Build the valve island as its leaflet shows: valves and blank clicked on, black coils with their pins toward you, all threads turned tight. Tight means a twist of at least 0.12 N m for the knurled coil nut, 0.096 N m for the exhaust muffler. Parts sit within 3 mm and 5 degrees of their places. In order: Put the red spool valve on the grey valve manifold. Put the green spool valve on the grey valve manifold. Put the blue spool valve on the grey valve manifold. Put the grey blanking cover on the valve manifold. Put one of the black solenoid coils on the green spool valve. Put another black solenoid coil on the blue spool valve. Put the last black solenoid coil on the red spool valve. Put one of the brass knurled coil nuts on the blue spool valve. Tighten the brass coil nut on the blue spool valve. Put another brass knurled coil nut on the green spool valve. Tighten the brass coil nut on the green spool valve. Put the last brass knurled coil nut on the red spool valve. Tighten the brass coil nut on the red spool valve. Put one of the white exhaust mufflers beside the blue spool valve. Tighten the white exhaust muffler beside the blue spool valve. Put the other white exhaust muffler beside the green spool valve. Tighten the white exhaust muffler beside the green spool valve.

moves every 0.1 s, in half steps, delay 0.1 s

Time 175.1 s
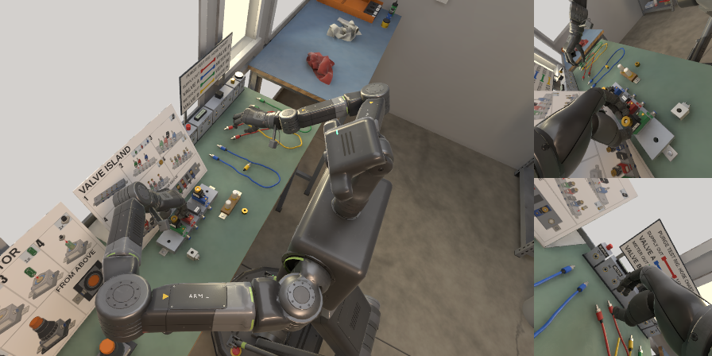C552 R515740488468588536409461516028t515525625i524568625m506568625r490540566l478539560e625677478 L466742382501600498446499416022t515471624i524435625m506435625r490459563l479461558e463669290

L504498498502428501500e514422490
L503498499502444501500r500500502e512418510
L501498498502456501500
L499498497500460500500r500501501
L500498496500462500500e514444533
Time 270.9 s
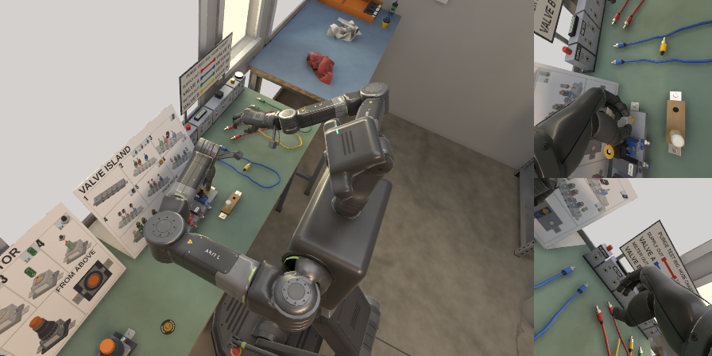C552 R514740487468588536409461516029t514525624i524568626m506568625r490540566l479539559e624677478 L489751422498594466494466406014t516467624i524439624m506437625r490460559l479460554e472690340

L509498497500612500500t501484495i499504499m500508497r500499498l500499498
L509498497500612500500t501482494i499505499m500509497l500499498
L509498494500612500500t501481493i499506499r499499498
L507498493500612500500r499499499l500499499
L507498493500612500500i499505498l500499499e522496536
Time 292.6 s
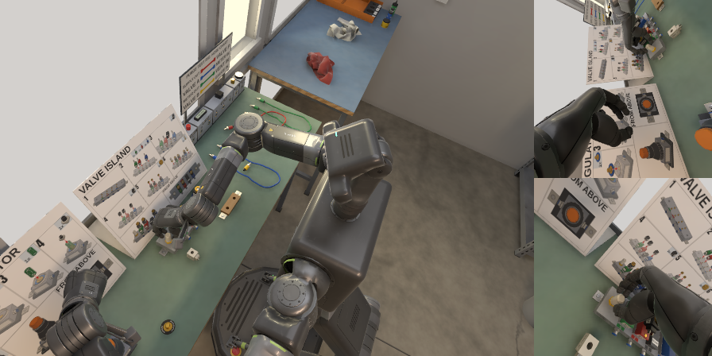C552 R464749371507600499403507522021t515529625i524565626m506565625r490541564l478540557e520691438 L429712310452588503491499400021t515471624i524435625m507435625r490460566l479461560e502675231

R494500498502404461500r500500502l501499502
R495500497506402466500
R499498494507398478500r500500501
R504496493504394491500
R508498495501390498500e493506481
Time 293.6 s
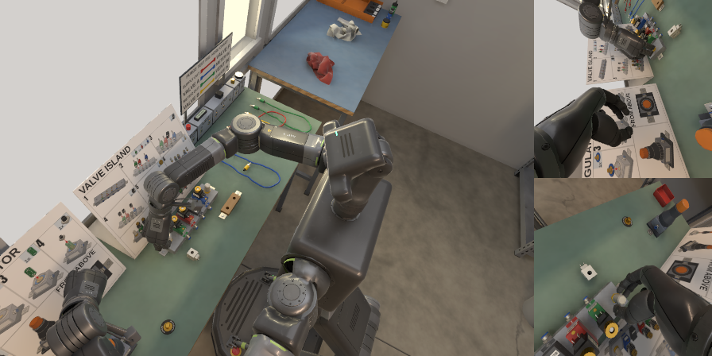C552 R464750370501594535500535406021t515529625i524565626m506565625r490540566l479539559e516689429 L429712310452588503491498400021t515471624i524435625m507435625r490460566l479461560e502675231

R508498505500390500500e488494464
R508498505500390500500e487494461
R507498504500390500500e489494462
R506498506500390500500e490492465
R506498506500390500500e490492467
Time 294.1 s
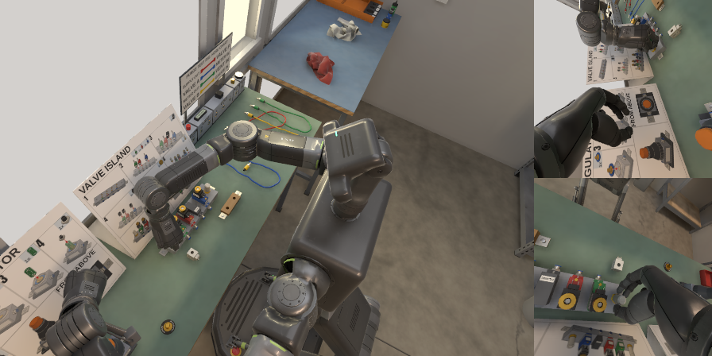C552 R464750370470594517581534452021t515529625i524565626m506565625r490540566l479539559e513688421 L429712310452588503491498400021t515471624i524435625m507435625r490460566l479461560e502675231

R505498508500390500500e493488474
R503498507500402500500
R501498506500422500500t500502500i500498500m500499500
R501498503500456500500t500506500i500494500m500495500
R502498501500490500500
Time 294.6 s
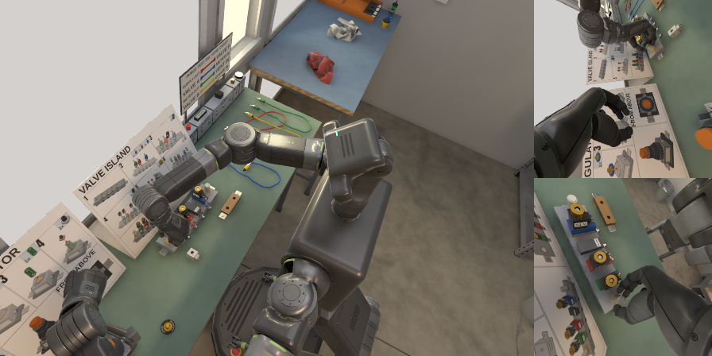C552 R464750371466594493592534517020t515529625i524564626m506564625r490540566l479539559e512686418 L429712310452588503491498400021t515471624i524435625m507435625r490460566l479461560e502675231

R503498499500520500500t500501500i500494500m500495500
R504498498500540500500t500507498i499497499m500497499
R502498497500564500500t501516494i499494497m500494496r500500497l500501498
R500498496502588501500t502524491i498492496m500491495l501500497e503508507
R500498496500606500500t503522492m500490495r500500497l501500497
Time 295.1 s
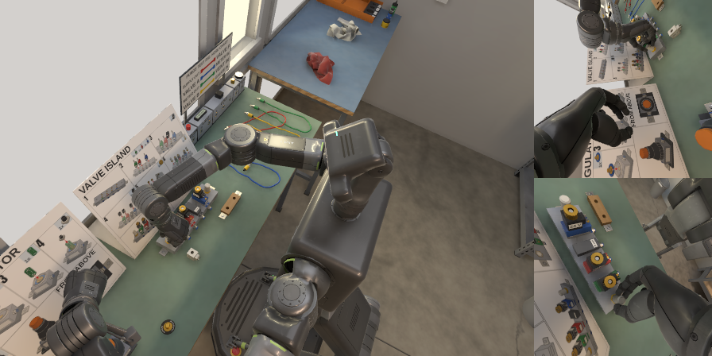C552 R464750371466594504593534488014t515532624i524560625m506562626r490540564l479539558e513688418 L429712310452588503491499400021t515471624i524435625m507435625r490460566l479461560e502675231

R500498496499612502500i498491497m499488495r500500497l501501497e504504524
R500498496499612502500r500500497l501500498
R498498496502610501500r500500497l500500498
R497498498502612501500r500500497l500500498
R497496498501612503500e510498535
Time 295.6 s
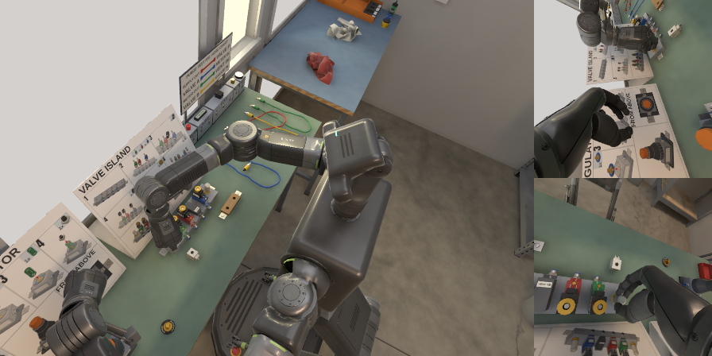C552 R464750370485594531545534417013t515533624i523560625m505562625r490540560l479539554e515690426 L429712310452588503491498400021t515471624i524435625m507435625r490460566l479461560e502675231

R496498500501610503500r500501497l500501498
R494498501499610502500
R495498504500610500500e507486526
R495498504500612500500r499501499l500501499
R497498505502612501500
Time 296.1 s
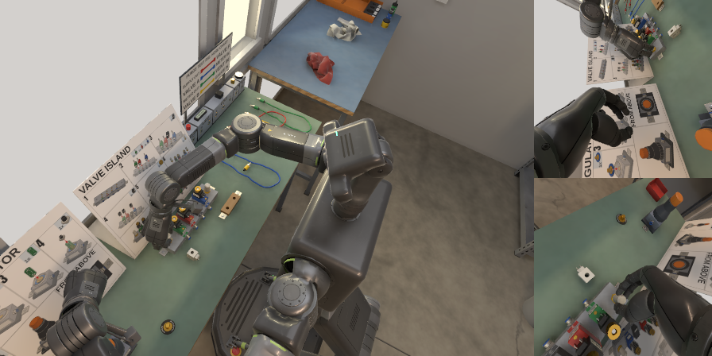C552 R463750370519594529450534420013t515533624i523560625m505562625r490541557l479541552e517687434 L429712310452588503491499400021t515471624i524435625m507435625r490460566l479461560e502675231

R498498506502612501500
R497498508500612500500r500502499l500501500e497484501
R499498509501612498500
R502498508501612498500
R502498508501612498500t501519493m500490495
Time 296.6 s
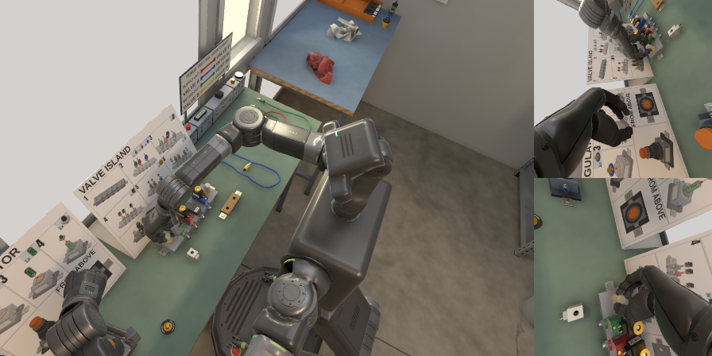C552 R463750370534594502406534496013t516533624i524560625m505562625r490543556l478542551e517685435 L429712309452588503491499400021t515471624i524435625m507435625r490460566l479461560e502675231

R503498507500598500500t500509498i499496499m500495498e493500481
R504496505500578500500t500499500i500501500m500501500
hold
R502498501501496498500t500499500i500502500m500502500
R501498498501448498500t500498500i500502500m500503500
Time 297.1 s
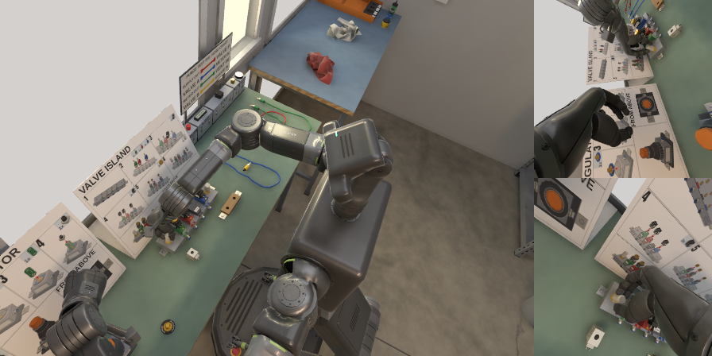C552 R463750371530594484417534544016t515531625i524562625m505563625r490543556l478542551e516685432 L429712310452588503491499400021t515471624i524435625m507435625r490460566l479461560e501675231

R502498497500412500500i500502500e504494512
R502498497498392499500m500501500
R503498495498388499500
R503498495500386500500
R506498494499386502500e499506497
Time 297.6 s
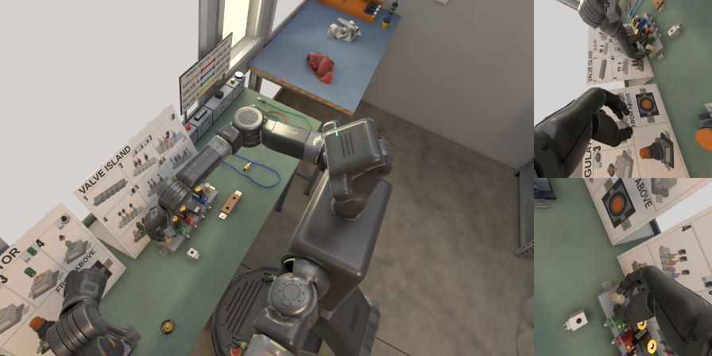C552 R463750371534594511411535471020t515529625i524564625m505565625r490543556l478542551e517686435 L429712310452588503491498400021t515471624i524435625m507435625r490460566l479461560e502675232

R508498495499386502500r500499501l500499501e497506491
R508498495499386502500e494510484
R508498498500384500500i500501500r500499502l501498503e492514476
R507498500500384500500m501500500r500498506l500499503
R507496500498384499500r500500505l500499503
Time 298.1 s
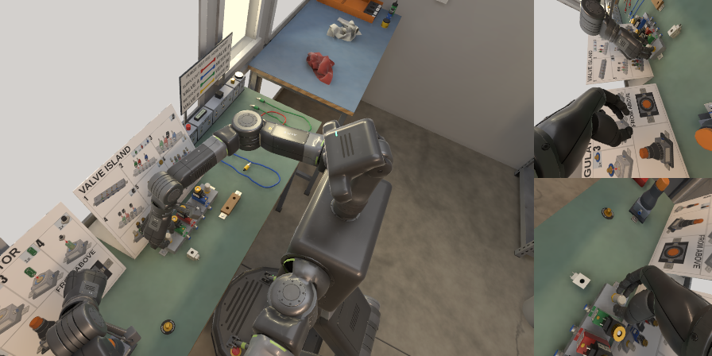C552 R463750370506594534484535408020t515529625i524565625m506565625r490542559l478540554e516688431 L429712310452588503491498400021t515471624i524435625m507435625r490460566l479461560e502675231

R509498501498386499500t500499500r500499503l500500502
R509498504500386500500r500500502e487498461
R508498505500386500500r500500502l501500502e487492461
R506498506500384500500r500500502e491488463
R506498506500384500500r500500502
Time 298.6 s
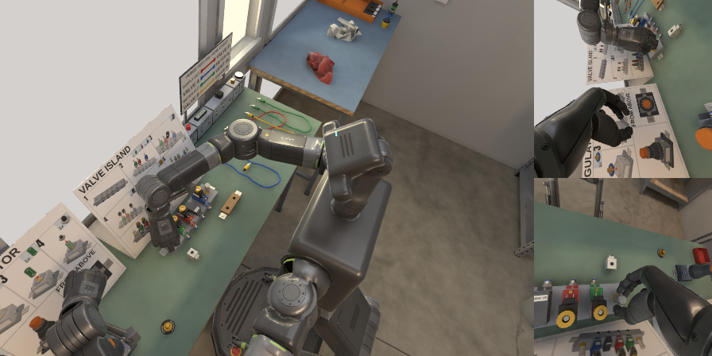C552 R464750370475594524569534436022t515528625i524565625m506565625r490541564l479540557e513688422 L429712310452588503491498400021t515471624i524435625m507435625r490460566l479461560e502675231

R506496506500386500500l500500502
R505498508500388500500r500500502
R503498507500400500500r500499501e496484483
R501498506500420500500r500499501
R501498503500450500500l501499501
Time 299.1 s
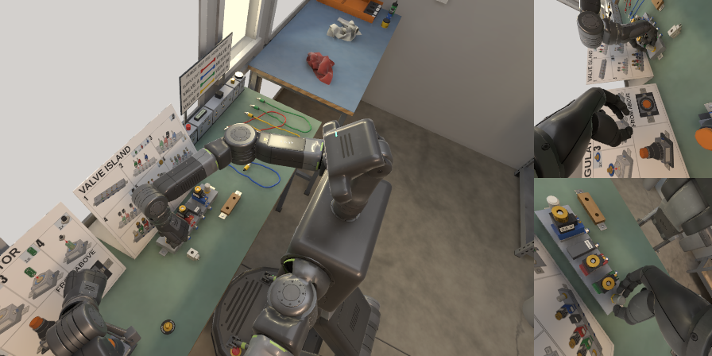C552 R464750371466594497594534507022t515528625i524565625m506565625r490541566l478540559e512685418 L429712310452588503491499400021t515471624i524435625m507435625r490460566l479461560e502675231

R502498501500478500500
R503498502500494500500
hold
hold
R501498498500508500500t500505500i500496500m500496500
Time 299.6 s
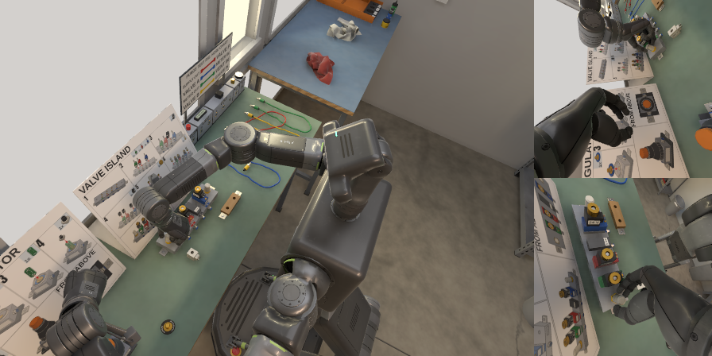C552 R464750371467594492591534522022t515528625i524565625m506565625r490540566l479539560e512685418 L429712310452588503491499400021t515471624i524435625m507435625r490460566l479461560e501675231

R500498496502516501500t500506500i500495500m500495500
R500498496502530501500i500495500m500495500
R501498498500546500500t500504499i499498499m500498499
R502498497499574502500t501511496i499494498m500494497r500500498l500501498
R500500496499596502500t502519493i498491496m499491495r500500497l500500497e504508512
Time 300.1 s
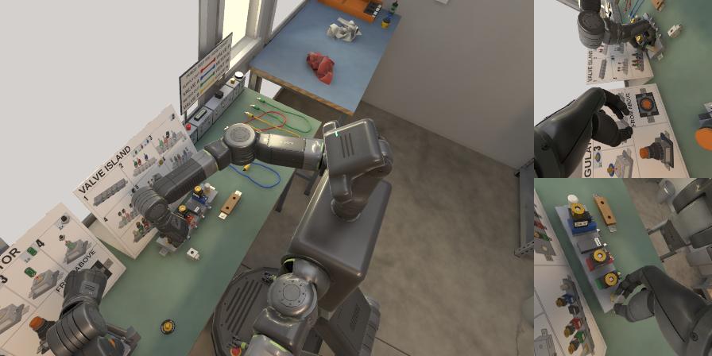C552 R464750370466594504593534491015t515532625i524561625m506562626r490540566l479539559e512687418 L429712310452588503491499400021t515471624i524435625m507435625r490460566l479461560e502675231

R499498494500608500500t503521492i498490496m499489495
R499498494500610500500i498490497r500500497l501500497
R498498496499610502500r500500497
R498498496499612502500r500500497l501501498e509500537
R497498498499612502500r500500497l500500498
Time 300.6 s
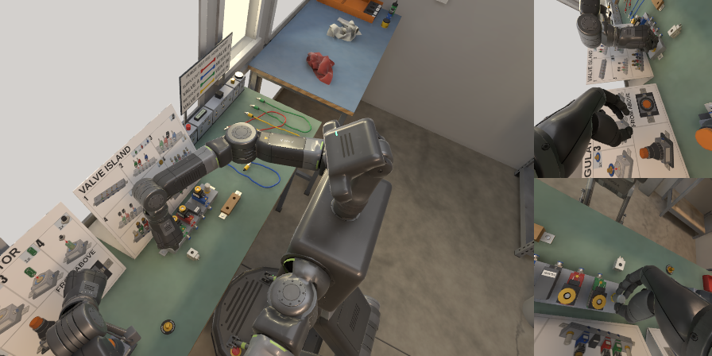C552 R463750370481594528555534424013t515533624i524561625m506561625r490540561l479539555e514689424 L429712310452588503491499400021t515471624i524435625m507435625r490460566l479461560e502675231

R497498498502612501500
R496498500502612501500t502521493r500501497l500500498
R497498501500610500500
R496498502499610502500e509484530
R496498502502610501500r499501499l500501499
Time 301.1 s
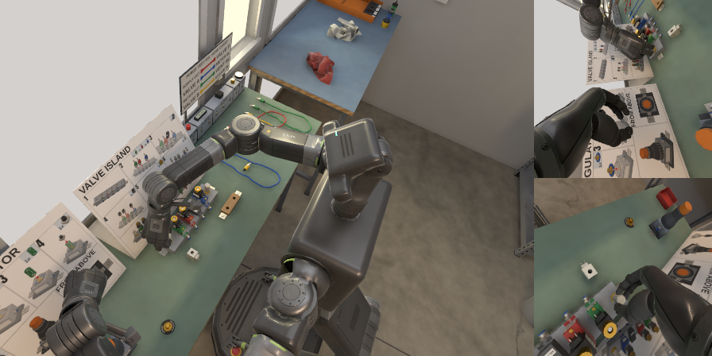C552 R463750370512594532469534411013t515533624i524560625m505561625r491541558l479540552e517688432 L429712310452588503491499400021t515471624i524435625m507435625r490460566l479461560e502675231

R498498503502612501500
R498498503500614500500
R500498504500612500500t504522492r500501499l500501499
R500498504500612500500e495486492
R501498506501612498500
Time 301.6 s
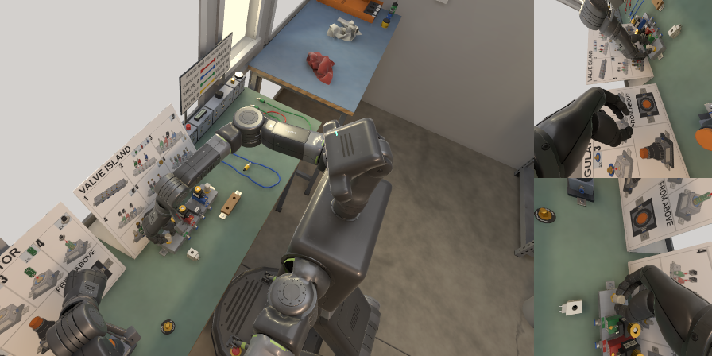C552 R463750370534594505407534484013t514532624i524560625m505561625r490542556l478541551e517685435 L429712310452588503491498400021t515471624i524435625m507435625r490460566l479461560e502675231

R501498506501608498500t503517495i499493498m500493498r500501499
R502498504501594498500t501506498i500498499m500498499r499500500
R503498502500570500500t500499500i500501500m500501500r500499500
R502498501500526500500i500502500e495496490
R501498498501482498500t501499500i500502500m500502500
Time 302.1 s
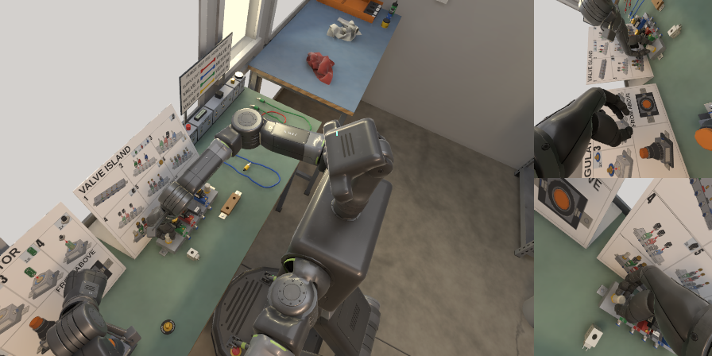C552 R463750370529594483417534544015t513531624i524560625m505562625r490542556l478542551e516685432 L429712310452588503491499400021t515471624i524435625m507435625r490460566l479461560e502675231

R501498498501438498500t501498500i500503500m500503500
R502498497501406498500t501498500
R502498497500390500500e504500512
R503498495500386500500i500501500r500499502l500499502
R505498496499386502500m501500500r500501504l500499503
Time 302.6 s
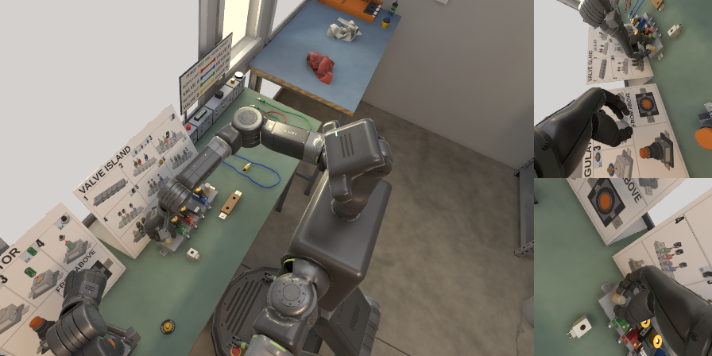C552 R463750370534594506408535484021t514528625i524564625m505565625r490541556l478542551e517684434 L429712310452588503491498400021t515471624i524435625m507435625r490460566l479461560e501675231

R505498496500386500500t501500500i500501500r500499506l501497504
R507496497500384500500r500499504l501499505e497510486
R507498497500384500500r500500502
R508498498497386501500r500500502l500500503
R510500499498386499500r500500502
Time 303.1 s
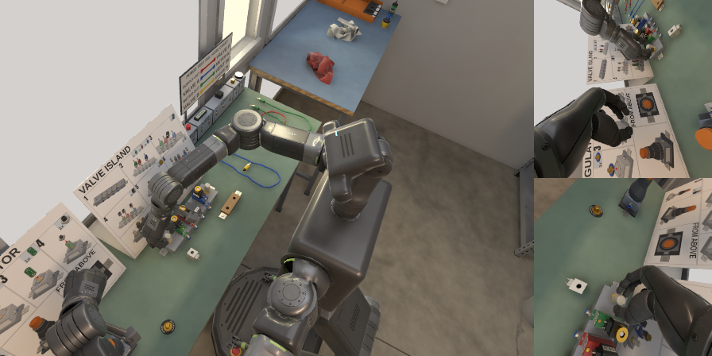C552 R463750370511594533471535411022t515528625i524565625m506565625r490541563l479539557e516688431 L429712310452588503491498400021t515471624i524435625m507435625r490460566l479461560e502675231

R509496501499386502500r500500502l500500502e488504466
R509498501500384500500r500500502e487498461
R507496504500384500500r500500502e488496459
R508498505500386500500e488498459
R508498505500386500500e491494463
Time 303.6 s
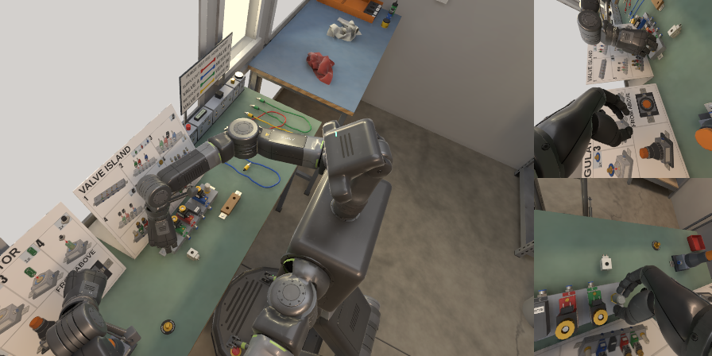C552 R463750370482594529551534421022t515528625i524565625m506565625r490540566l478539559e514688423 L428712310452588503491499400021t515471624i524435625m507435625r490460566l479461560e502675231

R506500506500386500500e491492466
R505498508500386500500e492490468
R503496507500390500500e495488475
R503496507500404500500
R502498504500426500500
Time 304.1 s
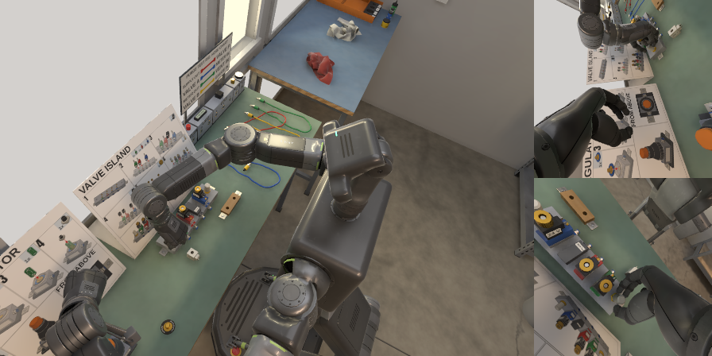C552 R463750370466594501594534497022t515528625i524565625m506565625r490540566l478539559e512686417 L429712310452588503491499400021t515471624i524435625m507435625r490460566l479461560e502675231

R502498504500460500500
R502498501500484500500
hold
hold
hold
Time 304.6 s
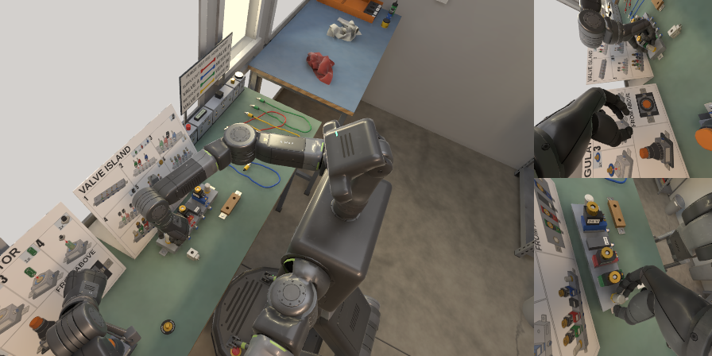C552 R464750370467594492591534522022t515528625i524565625m506565625r490540566l478539559e512686417 L429712310452588503491499400021t515471624i524435625m507435625r490460566l479461560e502675231

R503498502500508500500t500506500i500496500m500496500
R503498502500516500500
R502498501500530500500t500506500i500495500m500496500
R501498498500546500500t500502499i499500500m500499500
R502500497502572501500t502509497i499497499m500496498r500500499l500500499e501504503
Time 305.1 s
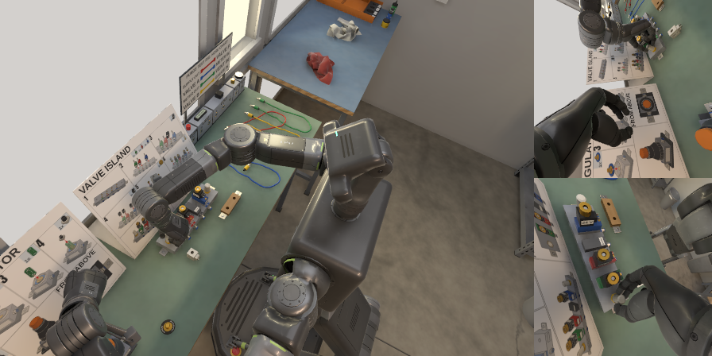C552 R464750370466594497594534508015t514532625i524562626m506563626r490540566l478539559e512687417 L429712310452588503491499400021t515471624i524435625m507435625r490460566l479461560e502675231

R500500496502594501500t503517494i498493497m500492496r500500497l501500497
R500498496500608500500t504522492i498490497m500490496
R499498497499612502500r500500497e507508526
R499498497499612502500m499490496r500500497l500500498
R497498498499612502500l500500498
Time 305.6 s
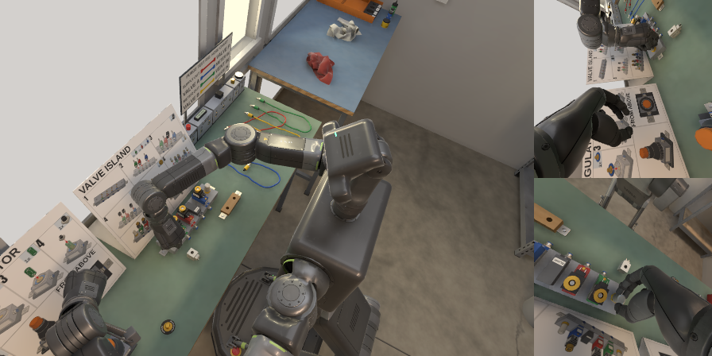C552 R463750370476594524568534436013t514533624i524561625m507562625r490540562l479539557e513688422 L428712310452588503491499400021t515471624i524435625m507435625r490460566l479461560e502675231

R497498498499612502500r500500497l500501498e509500534
R497498498502610501500i499491497r500500497l501501498
R496498500502610501500
R497498501502612501500r500501498l500501498
R496498502499610502500e508484529
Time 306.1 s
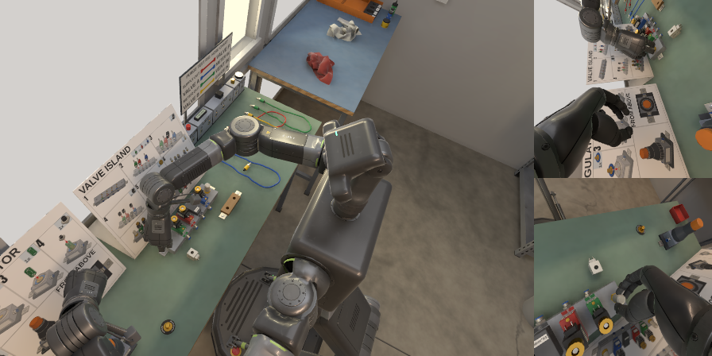C552 R463750370506594534486535407013t515533624i524561625m506561625r491540559l479540553e516688431 L429712310452588503491499400021t515471624i524435625m507435625r490460566l479461560e502675231

R498498503500612500500
R498498503500612500500r499501499l500501498
R498498503502612501500
R500498504502612501500
R500498504500612500500r500501499e494484491
